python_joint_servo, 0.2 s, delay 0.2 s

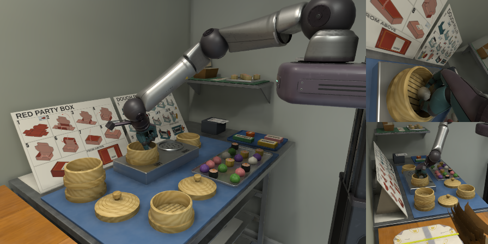R joints 25 98 52 64 60 -79 -69, 622 -107 97, -19 -20 -96, 49 -87 8, 18, tips 15 24 124, 15 70 125, 6 43 69, -10 41 61, -21 40 55. Torso joints 921. Base. Camera 145 738 471, 35 -90 -26, -93 -36 1
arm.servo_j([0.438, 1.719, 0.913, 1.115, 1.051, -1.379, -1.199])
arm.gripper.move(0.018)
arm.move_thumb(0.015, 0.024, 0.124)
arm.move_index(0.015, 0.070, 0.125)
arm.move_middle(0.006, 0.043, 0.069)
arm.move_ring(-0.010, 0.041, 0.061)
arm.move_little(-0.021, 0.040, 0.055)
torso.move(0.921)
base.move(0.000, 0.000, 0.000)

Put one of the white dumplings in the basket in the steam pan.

arm.servo_j([0.437, 1.725, 0.913, 1.109, 1.046, -1.375, -1.199])
arm.gripper.move(0.003)
arm.move_thumb(0.014, 0.027, 0.124)
arm.move_index(0.015, 0.067, 0.124)
arm.move_middle(0.006, 0.044, 0.068)
arm.move_little(-0.021, 0.040, 0.056)
